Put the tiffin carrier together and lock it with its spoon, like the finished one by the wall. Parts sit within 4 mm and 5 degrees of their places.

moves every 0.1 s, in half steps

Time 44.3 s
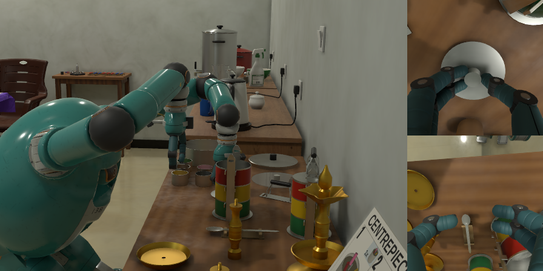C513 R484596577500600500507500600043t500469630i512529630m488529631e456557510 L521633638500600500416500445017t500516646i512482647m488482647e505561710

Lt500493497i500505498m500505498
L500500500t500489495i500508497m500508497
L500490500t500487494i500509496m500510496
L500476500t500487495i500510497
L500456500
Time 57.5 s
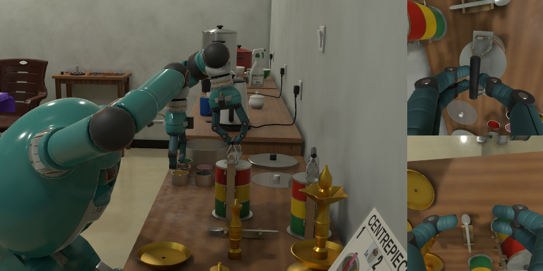C513 R484596577500600500507500600043t500469630i512529630m488529631e456557510 L524584600522597496404523519008t500512645i512487646m488486646e500540676

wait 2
Lt500492497i500507498m500507498
Lt500499500i500501500m500501500
Lt500502500i500499500m500499500
Lt500502500i500497500m500497500
L500500500t500503499i500496499m500496499
Lt500509500i500492500m500492500
Lt500509500m500494500
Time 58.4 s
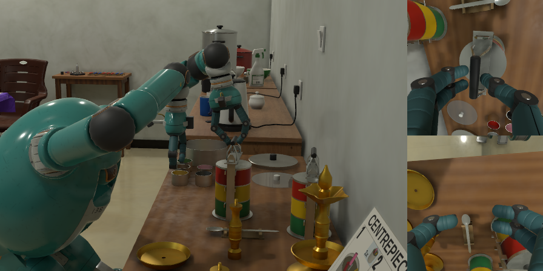C513 R484596577500600500507500600043t500469630i512529630m488529631e456557510 L524584600522597496404523519019t500517645i512482646m488482646e500540676

L498490500
L490462502m500498500
R507504496 L485440505500500502500
R532518485 L485436515501500506500
R558534475 L485450528502500510500
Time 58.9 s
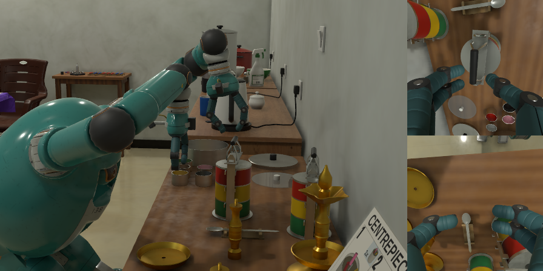C513 R487597576500600500507500600043t500469630i512529630m488529631e456558510 L521574602521598496404521519030t500524646i512477647m488477647e497536676

R577548467 L476472550503500514500e491486537
R582556464e512530497 L460488570503500516500
R578564465e515530501 L447498585504500518500
R567570469 L442504592504500518500
R543574481498500498500 L440510593504500518500
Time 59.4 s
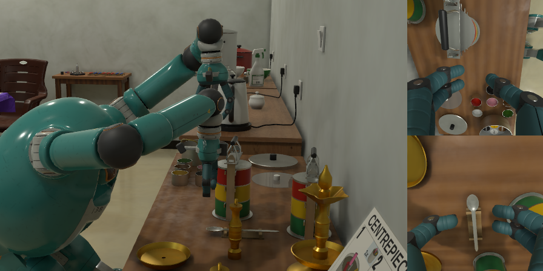C513 R507613567500600500507500600043t500469630i512529630m488529631e460567510 L510570621507600498402507519030t500524646i512477647m488477647e496535693

R519572492 L443512586503500516500
R506564499 L453510569
R502550500 L469506546
R500528498 L484504522
L495502507
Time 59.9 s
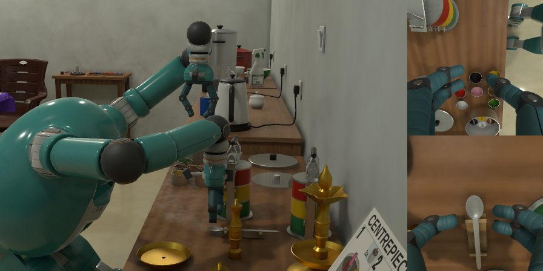C513 R510627566500600499507501600043t500469630i512529630m488529631e461574509 L499572636500600499402500519030t500524646i512477647m488477647e494537708

hold
hold
R502512502500498500500
R504524501
R504530499
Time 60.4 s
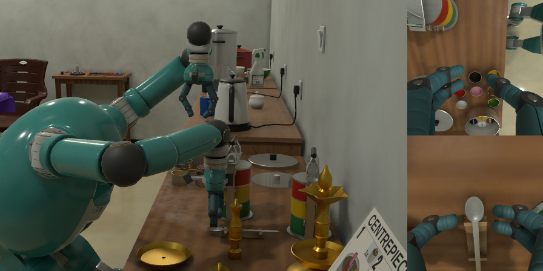C513 R511631566500600500506500600043t500469630i512529630m488529631e461575509 L499572636500600500402500519030t500524646i512477647m488477647e494537708

R502526500502498500500
R500524502e497504497
R500522500500500500500
R500512500
hold
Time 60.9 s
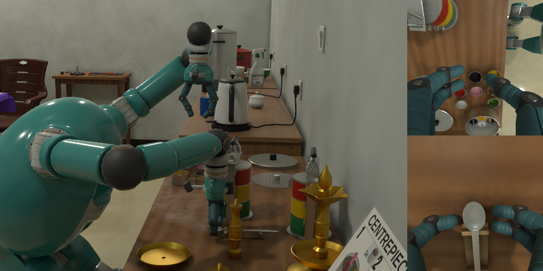C513 R511636566500600500506500600043t500469630i512529630m488529631e461577509 L499572636500600500402500519030t500524646i512477647m488477647e494537708

R500500500
hold
Rt500505500i500496500m500496500
Rt500506500i500495500m500495500
Ri500495500m500495500
Rt500503499i500495500m500495500
Ri500495500m500495500
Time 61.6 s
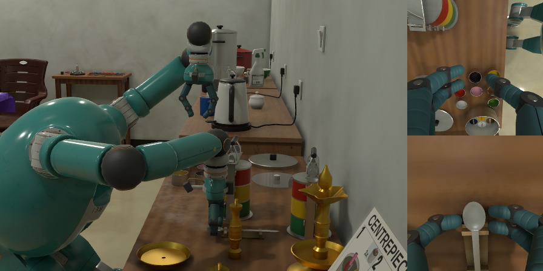C513 R511636566500600500506500600032t500475630i512524630m488524631e461577509 L499572636500600500402500519030t500524646i512477647m488477647e494537708

Rt500502500i500495500m500495500
Rt500502500i500495500m500495500
Rt500503500i500495500m500495500
Rt500504500i500495500m500495500
Rt500504500i500495500m500495500
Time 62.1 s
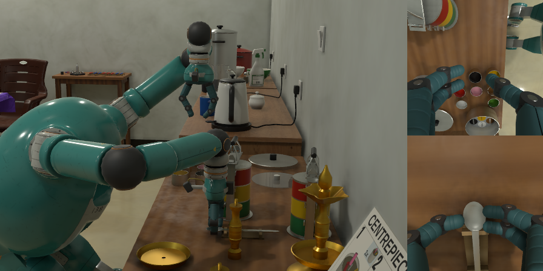C513 R511636566500600500506500600022t500478630i512517630m488517631e461577509 L499572636500600500402500519030t500524646i512477647m488477647e494537708

Rt500499500i500501500m500498500
Rt500503498i500498498m500498498
hold
Rt500504499i500496499m500497499
hold
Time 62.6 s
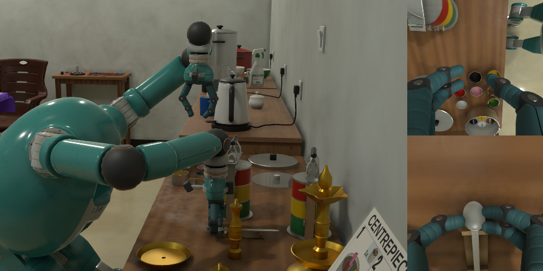C513 R511636566501600500506500600020t500479629i512516630m488516630e461577509 L499572636500600500402500519030t500524646i512477647m488477647e494537708

Rt500505498m500496499
Ri500496498
hold
Rt500506497i500495498m500495498
hold
R500502500t500507496i500494497m500494498
hold
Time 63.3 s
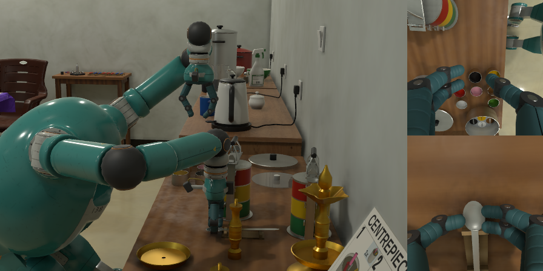C513 R511636566501600500506500600020t500479630i512516631m488516630e461577509 L499572636500600500402500519030t500524646i512477647m488477647e494537708

Rt500508496i500493497
Rt500509496i500493496m500493497
hold
R500496498t500509495i500492496
R500486498i500493496
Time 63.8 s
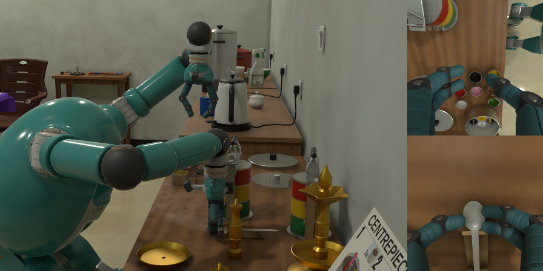C513 R511635566500600500506500600020t500479630i512516631m488515631e461577509 L499572636500600500402500519030t500524646i512477647m488477647e494537708

R500468500t500508496i500494497m500494497
R500450500t500507497m500495498
R500430500
R500412500t500506497i500495498
R500408500500490500500m500496498
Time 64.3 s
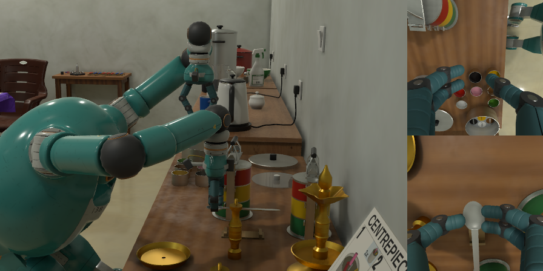C513 R511618566501600500505500600020t500479630i512516631m488515631e461571510 L499572636500600500402500519030t500524646i512477647m488477647e494537708

R500418498500470500500e498464509
R498432492500452502500t500505497i500496498e497472507
R499440484500442502500e497478505
R501444477500436500500
R502450469500436500500e487478497
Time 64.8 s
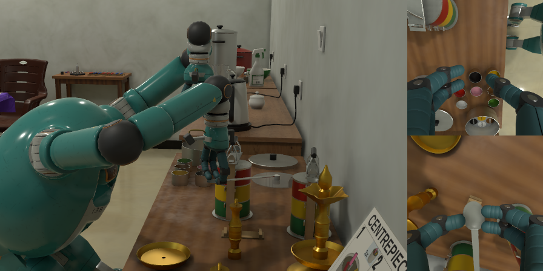C513 R510600562500600501458499591020t500479630i512516631m488515631e460564511 L499572636500600500402500519030t500524646i512477647m488477647e494538708

R502456463498436500500e483474496
R503460458498436500500e478474492
R503470454500436500500e478478490
R503480454500436500500e479490488
R503494454500438500500e483504485
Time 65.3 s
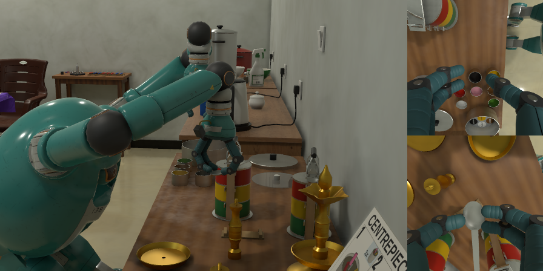C513 R511592551500600500415500552020t500479630i512516631m488515631e455559509 L499572636500600500402500519030t500524646i512477647m488477647e494538708

R503506456500440500500e486514484
R503514465498450500500e485512485
R500518473498462500500
R501512485500476498500
R501506494
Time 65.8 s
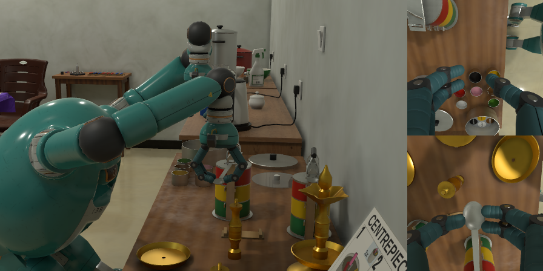C513 R512595543500600500402500519020t500479630i512516631m488515631e452562505 L499572636500600500402500519030t500524646i512477647m488477647e494538708

R500502500500498500500
R500500500
hold
R502500502
R504500507502498500500
R504500509504498499500
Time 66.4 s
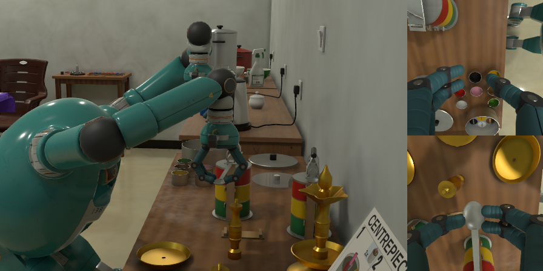C513 R512596544500600500402500518020t500479630i512516631m488515631e452562506 L499572636500600500402500519030t500524646i512477647m488477647e494538708

R500500498500500500500
hold
hold
hold
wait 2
R500500500502500500500
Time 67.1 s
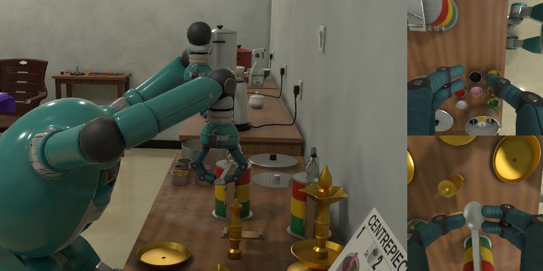C513 R512596544500600500402500518020t500479630i512516631m488515631e452562505 L499572636500600500402500519030t500524646i512477647m488477647e494538708

R501500504504498499500
R504500507
R504500509502498500500
R504500509502498500500
R504500509
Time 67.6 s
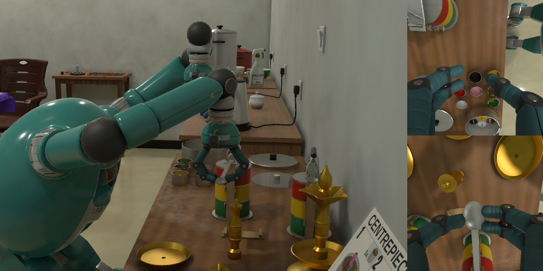C513 R513596546500600503401500517020t500479630i512516631m488515631e452562506 L499572636500600500402500519030t500524646i512477647m488477647e494538708

R502500510
R502500510
R502498510
R502498510
R502500510
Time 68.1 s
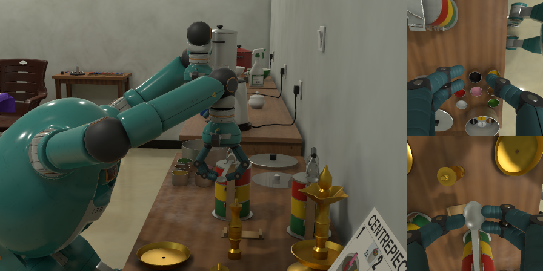C513 R513595548500600503401500517020t500479630i512516631m488515631e454562507 L499572636500600500402500519030t500524646i512477647m488477647e494538708

R502500510
R500500498
hold
hold
Ri500497499
hold
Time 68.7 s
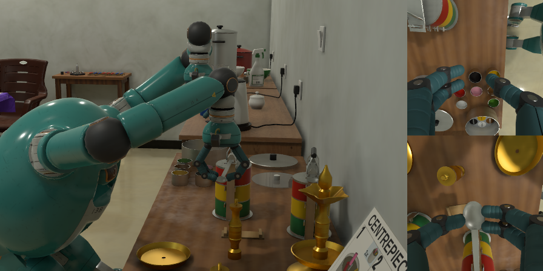C513 R513595548501600503401500517020t500479630i512516631m488515631e454562507 L499572636500600500402500519030t500524646i512477647m488477647e494538708

hold
R499500496
R498500490
R497500488498500500500
R496500491
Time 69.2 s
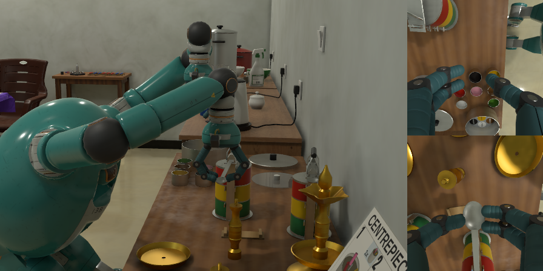C513 R513596547500600502401500517020t500479630i512516631m488515631e453562506 L499572636500600500402500519030t500524646i512477647m488477647e494538708

R497500495
hold
hold
hold
R502500502500502500500
R504500507
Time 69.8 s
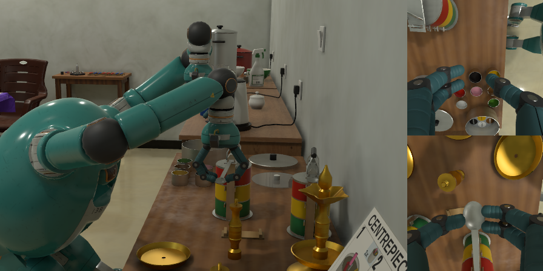C513 R513596546500600502401500517020t500479630i512516631m488515631e453562506 L499572636500600500402500519030t500524646i512477647m488477647e494538708

R503500512498502500500
R503500512
R503500512
R502498510
R503498512
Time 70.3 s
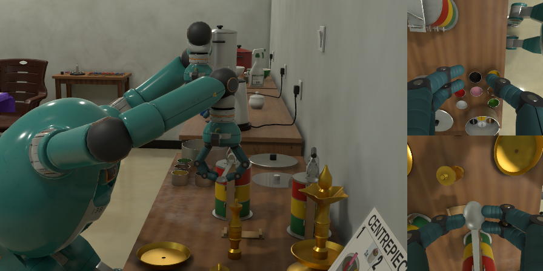C513 R513596549500600501402500518020t500479630i512516631m488515631e455562508 L499572636500600500402500519030t500524646i512477647m488477647e494538708

R503500512
R502500510
hold
hold
hold
R500500510
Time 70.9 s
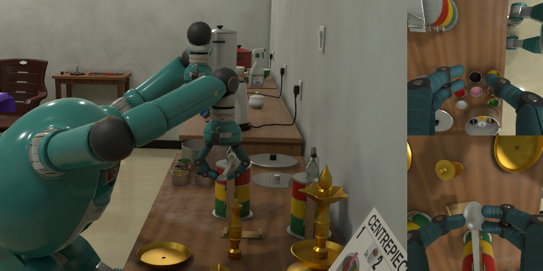C513 R514596551500600501402500518020t500479630i512516631m488515631e456562508 L499572636500600500402500519030t500524646i512477647m488477647e494538708

R503500524
R506500536
R509500541
R510500547
R510498549502500500500e524488528
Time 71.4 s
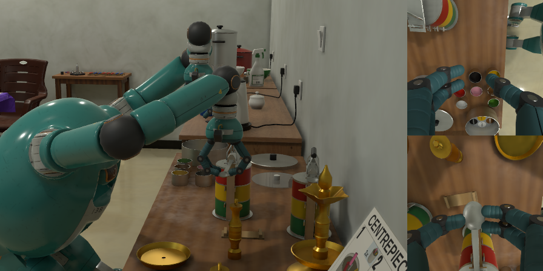C513 R515596560500600501402500518020t500479630i512516631m488515631e461562513 L499572636500600500402500519030t500524646i512477647m488477647e494538708

R510498549
R508500547
R508502545
R508500537
R505498522
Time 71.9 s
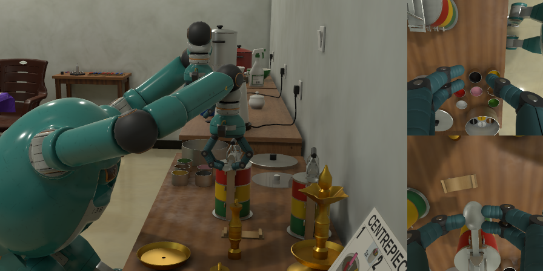C513 R518596572500600501402500518020t500479630i512516631m488515631e467560520 L499572636500600500402500519030t500524646i512477647m488477647e494538708

hold
R500500500
hold
hold
R501498504498498500500
R500498508496498501500e500482510
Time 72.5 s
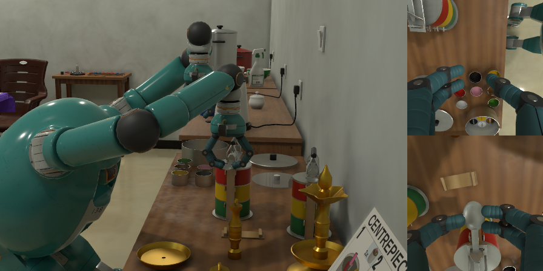C513 R518595573500600501402500517020t500479630i512516631m488515631e468560521 L499572636500600500402500519030t500524646i512477647m488477647e494538708

R500498510e498480509
R502498510e500486508
R502500510
R502500510
R502500510
